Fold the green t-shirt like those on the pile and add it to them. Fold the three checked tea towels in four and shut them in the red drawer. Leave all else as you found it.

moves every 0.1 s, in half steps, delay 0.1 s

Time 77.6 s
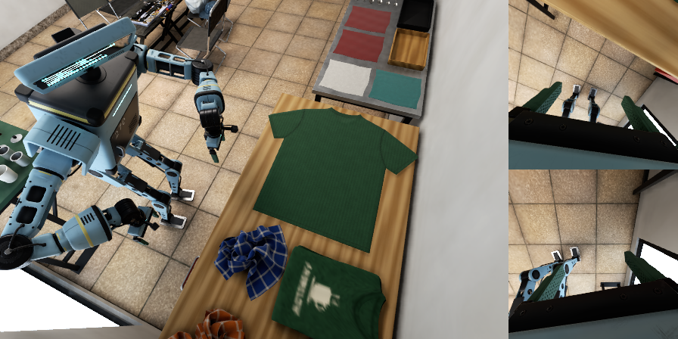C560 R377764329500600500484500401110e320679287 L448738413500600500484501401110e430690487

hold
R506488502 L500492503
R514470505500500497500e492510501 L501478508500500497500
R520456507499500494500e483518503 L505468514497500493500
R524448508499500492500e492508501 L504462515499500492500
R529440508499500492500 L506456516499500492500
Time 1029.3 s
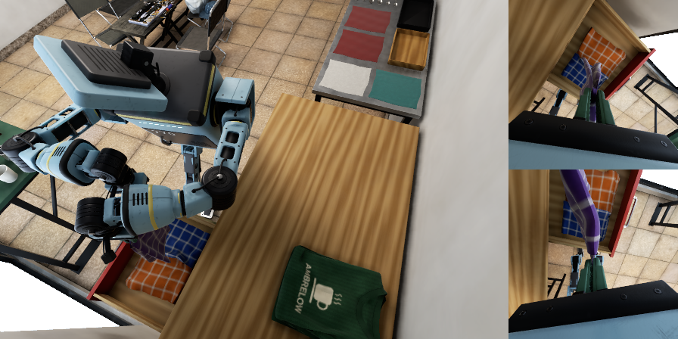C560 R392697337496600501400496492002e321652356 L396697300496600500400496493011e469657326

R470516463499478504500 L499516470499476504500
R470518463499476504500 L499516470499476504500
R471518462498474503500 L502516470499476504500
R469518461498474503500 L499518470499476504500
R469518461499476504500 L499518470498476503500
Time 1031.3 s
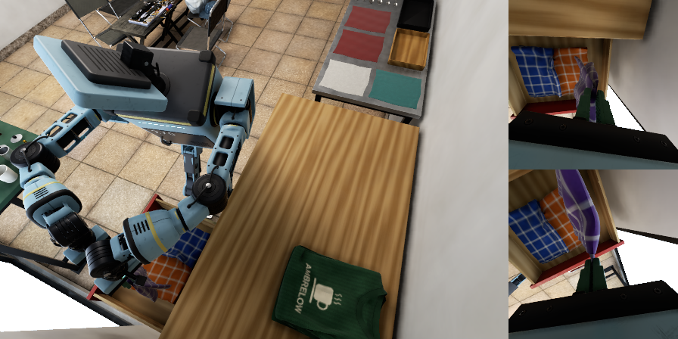C560 R361716290489598486448482417002e317665356 L394717271490598485446482418011e461667326

R485512467497482500500 L494512484496482502500
R486510468497484500500 L495512486497484500500
R488508472497486500500 L494510491497486500500
R492506484 L496506495
L500502497500498500500
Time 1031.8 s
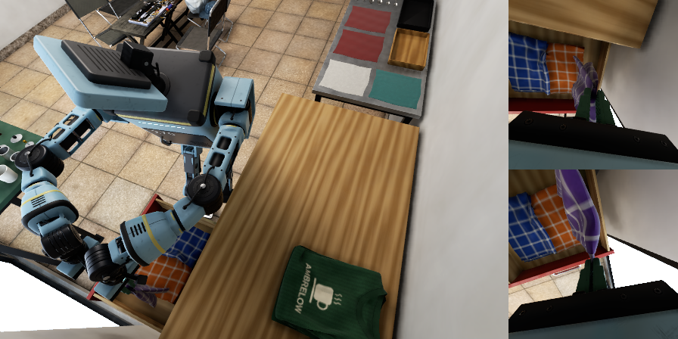C560 R357720282490598482461480410002e319667355 L392720268491598481459479411011e457669327

R502500501499498502500
hold
R500500500500500500500
hold
hold
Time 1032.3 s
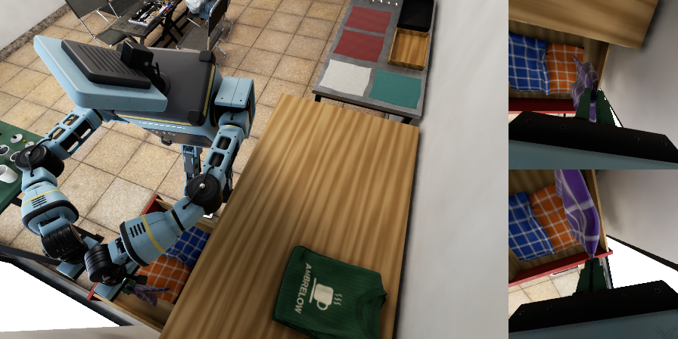C560 R358720281490598481462479410002e319667355 L392720268491598481459479411011e456669327

hold
hold
hold
hold
hold
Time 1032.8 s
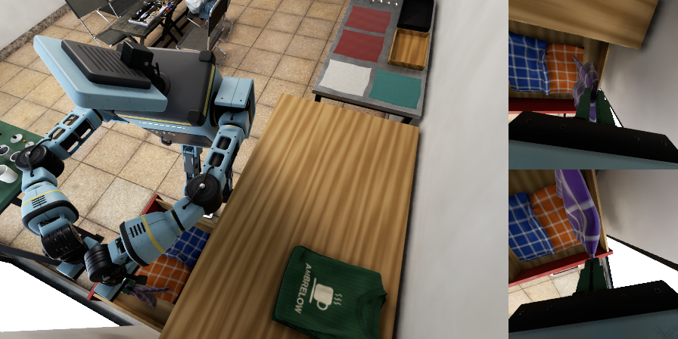C560 R358720281490598481462479410002e319667355 L392720268491598481459479411011e456669327

hold
hold
hold
hold
hold
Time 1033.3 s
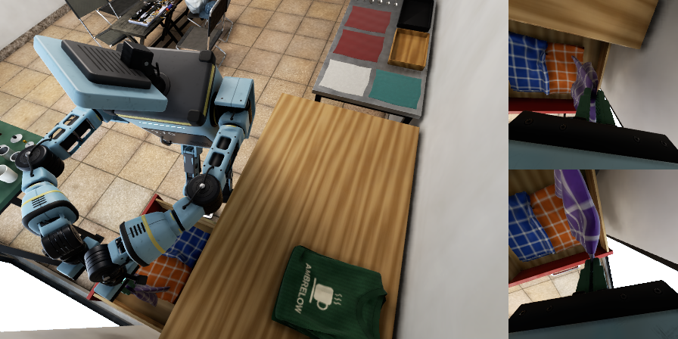C560 R358720281490598481462479410002e319667355 L392720268491598481459479411011e456669327

hold
hold
hold
hold
hold
R495506489 L495506489
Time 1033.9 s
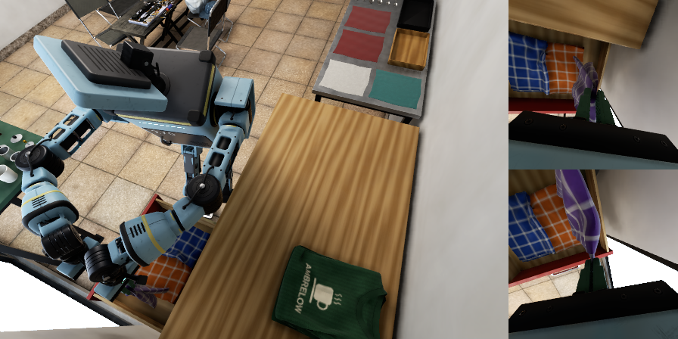C560 R358720281490598481462479410002e319667355 L392720268491598481459479411011e456669327

R492514477 L491514479
R490518473 L489518475
R491516479 L491516479
R498516496 L496518495
R505520514 L505520514
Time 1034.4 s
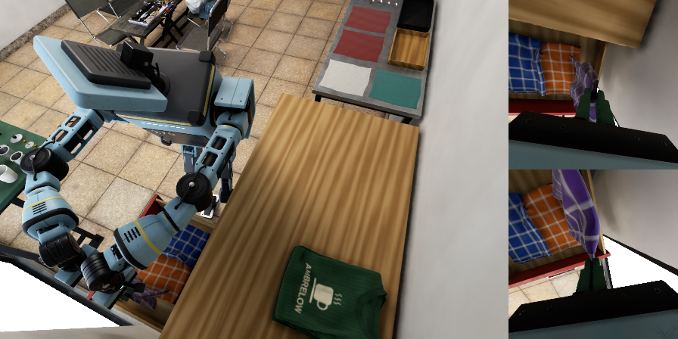C560 R356723276490598482462480410002e322669353 L390723263491598481459480411011e447670330

R508520520 L510520520
R509520521 L509518521e538504488
R510518527501500498500 L510518527
R513516534 L513516534503500500500
R514514535503500500500 L516514536
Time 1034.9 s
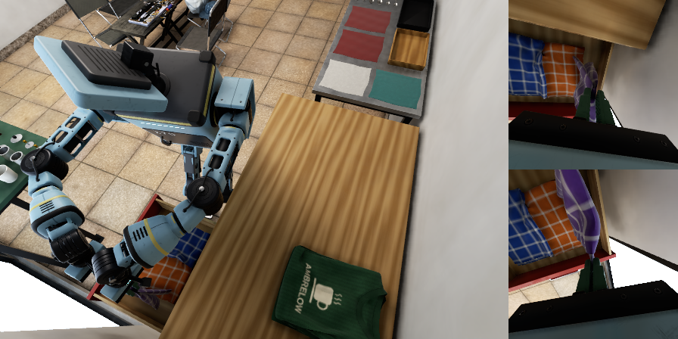C560 R358729282490598482462479410002e319672355 L392729268491598481459479411011e457673327

R513518537 L516516536503500500500
R515524541504500498500 L515524538504502498500
R517530542 L515530541
R515532541 L515532541503502500500
R517534542503500500500 L517534542503502500500
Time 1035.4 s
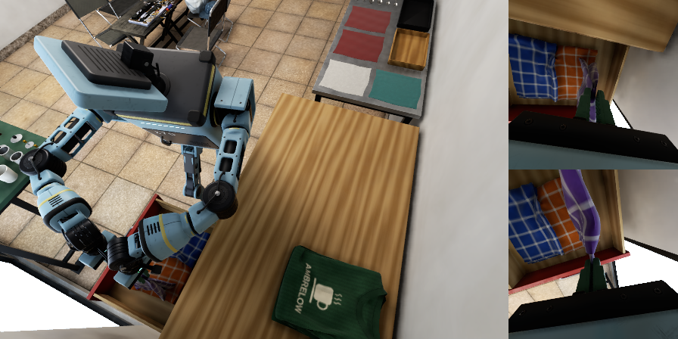C560 R362735292491598484461481410002e314676357 L396734279492598483458481411011e468676325

R518540547e490514507 L519542546503504500500e534514500
R518548550e489516509 L520550547501504498500
R521552550 L519552548500504500500
R520554551 L520554551500504500500
R520556551 L521554550500504500500
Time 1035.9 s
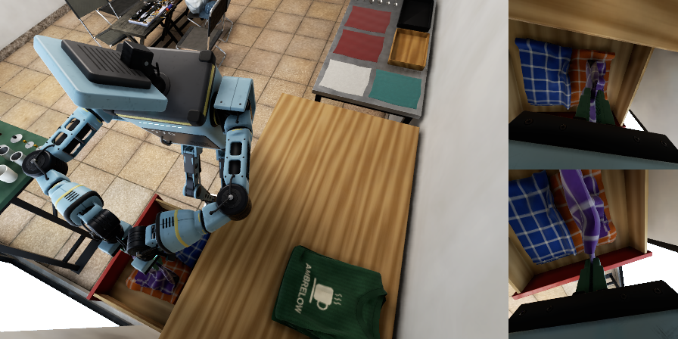C560 R367746305491598485461482410002e311681359 L401747292492598484455482412011e478682325

R520558551 L520560551500504500500
R521560552 L520562551501504498500
R520560551 L520562551501506498500e521526508
R519558548 L520558547
R519556546e505528506 L518554543500504500500
